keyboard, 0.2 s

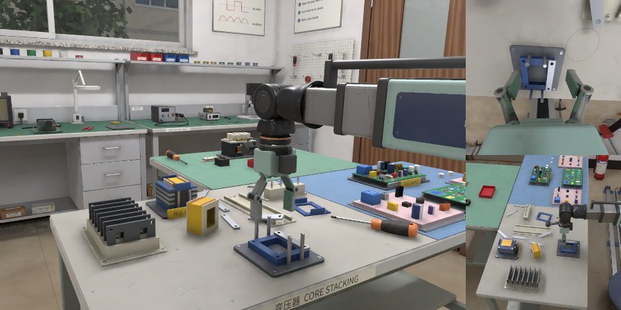R 88 264 754, 0 100 0, 79 0 61, 81. Base. Camera 343, 0 19 98, 100 -2 0

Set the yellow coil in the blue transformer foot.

> a42 r10 w25 q6 z3
